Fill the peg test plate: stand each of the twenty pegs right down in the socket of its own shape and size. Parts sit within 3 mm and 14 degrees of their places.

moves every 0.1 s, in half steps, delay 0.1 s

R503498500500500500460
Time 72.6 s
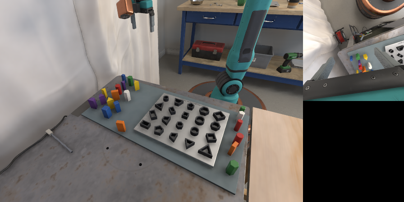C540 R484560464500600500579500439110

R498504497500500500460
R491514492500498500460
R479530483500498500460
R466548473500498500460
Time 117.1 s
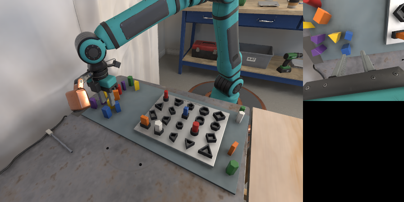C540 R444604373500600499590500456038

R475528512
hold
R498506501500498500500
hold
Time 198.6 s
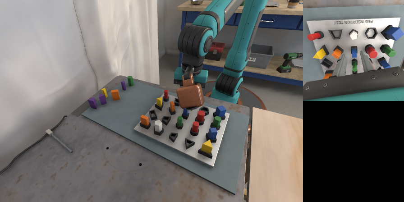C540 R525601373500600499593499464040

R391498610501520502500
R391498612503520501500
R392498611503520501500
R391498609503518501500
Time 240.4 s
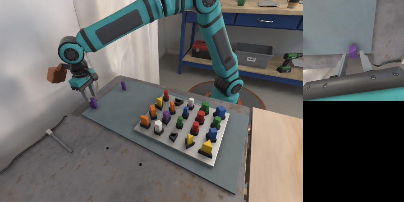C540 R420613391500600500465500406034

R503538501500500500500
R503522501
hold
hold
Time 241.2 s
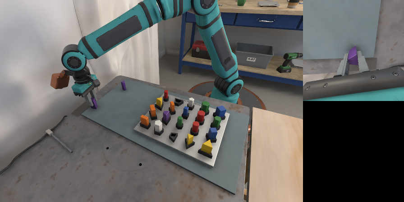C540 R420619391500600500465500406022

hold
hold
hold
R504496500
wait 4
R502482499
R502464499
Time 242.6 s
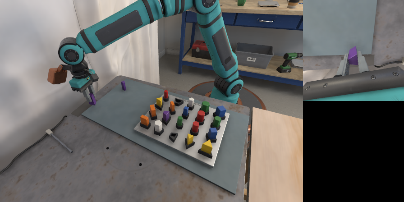C540 R421608391500600500467500406022

R580404498500436500500
R605424496500416500500
R626454496500404500500
R636476495500398500500
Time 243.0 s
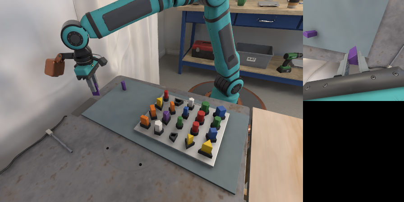C540 R434596391500600501503501400022

R642488495500396500500
R645494496500394500500
R644496495501394498500
R644498495501394498500
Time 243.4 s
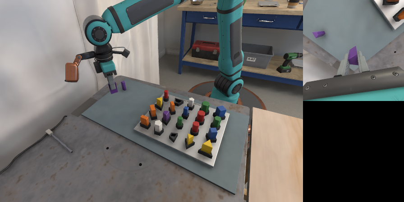C540 R455595390499600501555501416022

R644498496499394497500
R644498496498394499500
R645496496499394498500
R644496494499394498500
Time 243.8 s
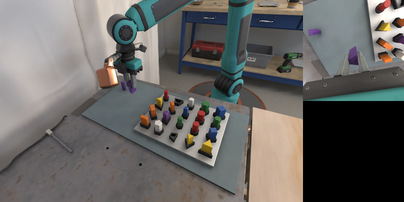C540 R476595389499600501591501458022

R645498494501394497500
R645498495499394498500
R645498494500394498500
R644500496500394498500
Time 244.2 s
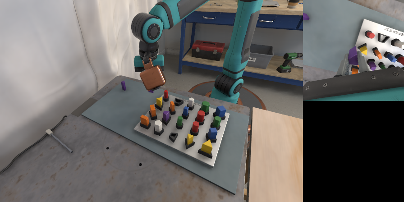C540 R497595388499600500599501511022

R639514495500394498500
R631530496500394498500
R607550496501394498500
R578562497501400498500
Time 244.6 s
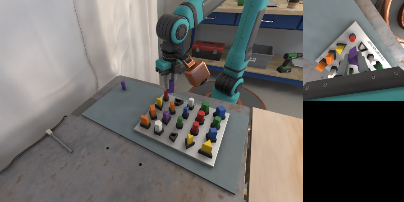C540 R517599387499600500579500562022

R547562498500422497500
R523552500499448499500
R508532501
R504516502
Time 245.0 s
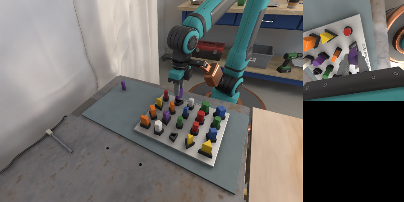C540 R522607387500600500553500585022

hold
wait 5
R500500500
hold
hold
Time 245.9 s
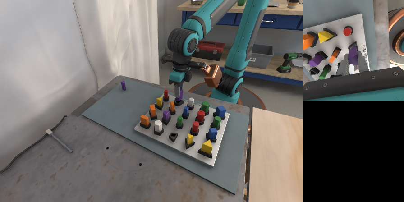C540 R522608387500600500552500586022

R501498502
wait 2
R501502502
R501508502
R501514502
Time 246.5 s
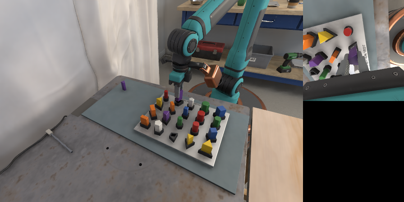C540 R522609387500600500552500586022

R503518501
R503522501
R503524501
R501524502
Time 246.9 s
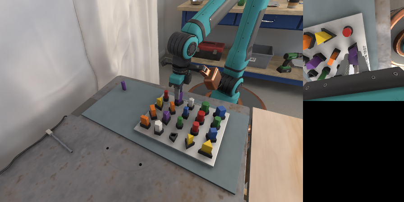C540 R522612387500600500552500586022

R501522502
hold
R501508502502500499500
hold
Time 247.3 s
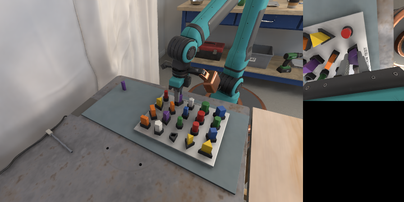C540 R522615387500600500552500586022

hold
hold
R503500501500500500514
R503500501500500500510
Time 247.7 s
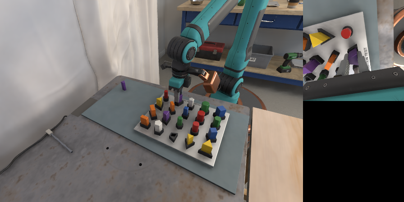C540 R522615387500600500552500586027

hold
hold
R501488502
R501474502
R495452503
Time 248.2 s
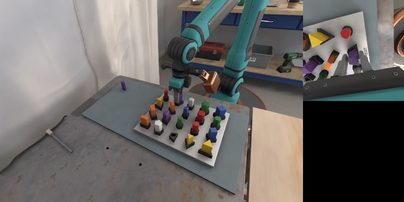C540 R522615387500600500552500586032

R488432507
R463424520500510500500
R431432540500528500500
R401450556500552500500
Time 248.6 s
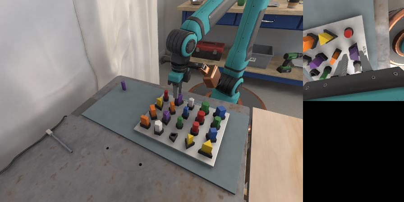C540 R520606388500600500553500585032

R379470567500576500500
R370486573500594500496
R366494576501604501500
R366498577502608501500
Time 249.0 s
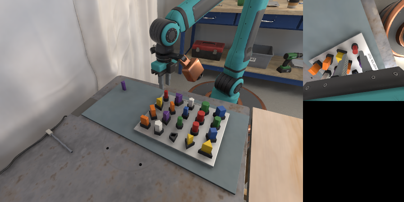C540 R502601398501600499580500560028

R365498577502608501500
R366498577502610501500
R364498576502610501500
R365502576502610502500
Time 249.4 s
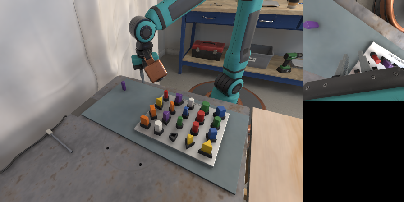C540 R482601409501600499600499508028

R365506577502610502500
R376516571502608502500
R393526562502608501500
R420534547503602501500
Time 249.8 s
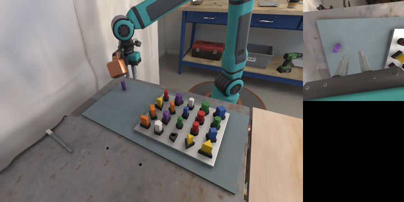C540 R462602420501600499588498453028

R448536530502590503500
R472532516503568503500
R488520507501542501500
R498510503502522501500
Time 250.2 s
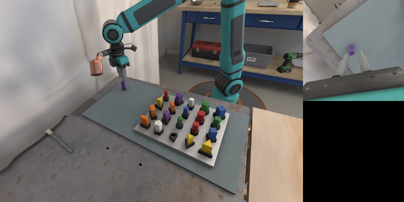C540 R454608424501600500559499419028

hold
hold
hold
hold
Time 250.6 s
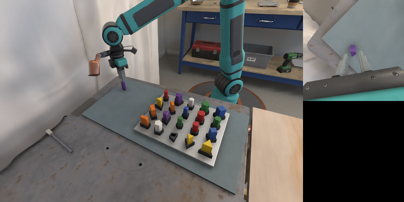C540 R454609425501600500554500416028

R502508501
R502520501499498502500
R502538501
R503548499
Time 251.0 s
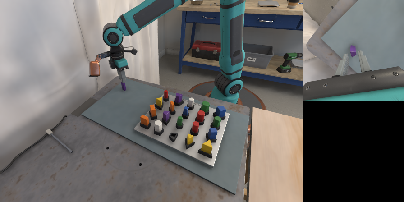C540 R453611425500600500554500416028

R503546499
R501538498
hold
hold
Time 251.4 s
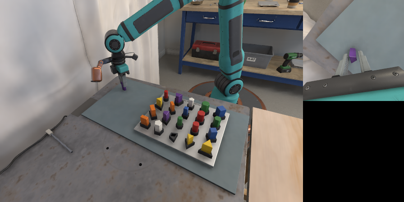C540 R453618425500600500554500416028

R502502501
R502498501500500500472
R502498501
hold
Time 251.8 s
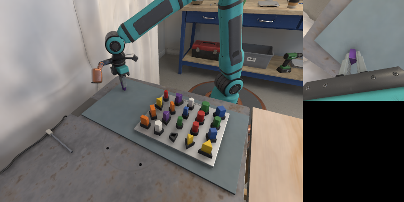C540 R453619425500600500554500416015

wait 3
R503482499
R503464499
R503436499
R507412497501504503500
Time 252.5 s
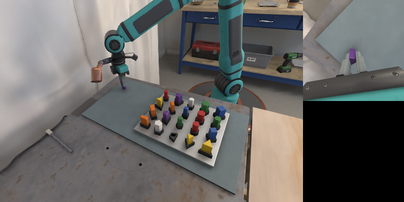C540 R453615425500600500554500416015

R517394480499520502500
R534388455499540502500
R555406423500564500500
R572430398500584500500
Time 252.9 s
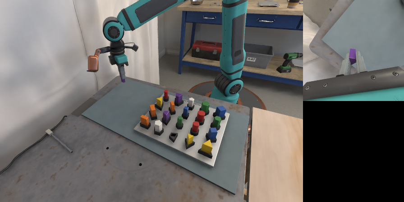C540 R457600420499600500541500409015

R584458382500596500500
R589480373498602499500
R589490370498604500500
R591496369498606500500
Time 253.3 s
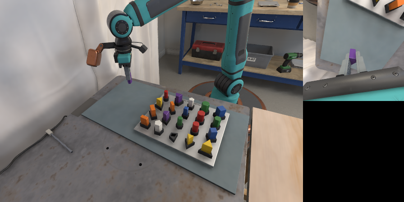C540 R469595402499600500492500400015

R592498370498608498500
R592498369498608498500
R592498370499608498500
R590498369499606498500
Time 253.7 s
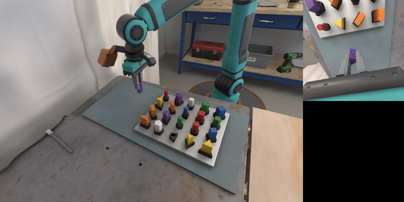C540 R482595382499600500440499420015

R591498368500606500500
R592498368499606499500
R591498368498606499500
R591500370498606499500
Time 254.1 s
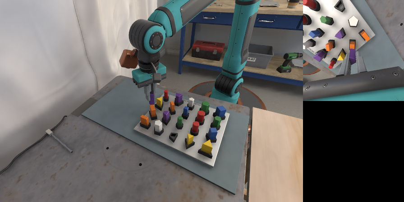C540 R495595363499600500407499463015

R588512372498606499500
R584528377498606500500
R569550401498606500500
R550564428498602498500
